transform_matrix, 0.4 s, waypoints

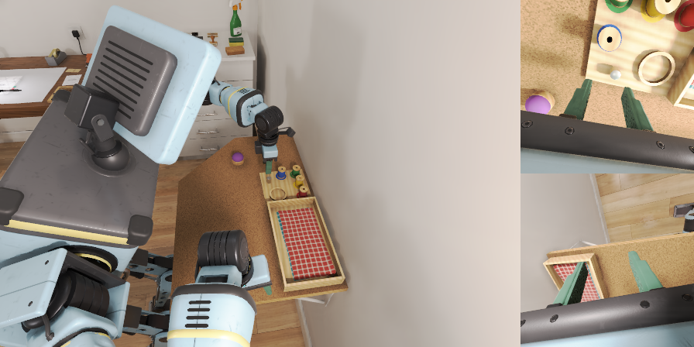R 403 -229 172, 24 0 -97, -97 0 -24, 60. L 521 254 86, 1 1 -100, 0 -100 -1, 43. Base. Camera 367 -470 812, 12 68 -72, 99 -15 2
right matrix: -0.003 -0.970 0.244 0.403 -1.000 0.003 0.000 -0.229 -0.001 -0.244 -0.970 0.172; gripper: 0.060
left matrix: 1.000 0.002 0.014 0.521 0.002 -1.000 0.014 0.254 0.014 -0.014 -1.000 0.086; gripper: 0.043
base: 0.000 0.000 0.000

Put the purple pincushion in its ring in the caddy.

right matrix: -0.003 -0.970 0.244 0.402 -1.000 0.003 -0.001 -0.229 0.000 -0.244 -0.970 0.172
left matrix: 1.000 0.002 0.013 0.453 0.002 -1.000 0.006 0.343 0.013 -0.006 -1.000 0.090; gripper: 0.066
